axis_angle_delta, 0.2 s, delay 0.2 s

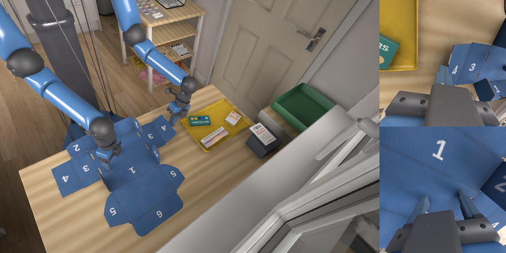R 495 -48 15, 1 0 -100, 58 -81 0, 69. L 476 264 37, 0 -32 -95, 0 -95 32, 0. Base. Camera 953 -127 834, -41 45 -79, 60 79 14

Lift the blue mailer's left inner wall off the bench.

right position: -0.4 -0.2 -1.1; rotation: -0.41 0.65 0.64 0.4; gripper: 7.0
left position: 0.2 -4.8 6.1; rotation: -0.81 -0.56 0.19 4.9; gripper: 0.0
base: 0.0 0.0 0.0
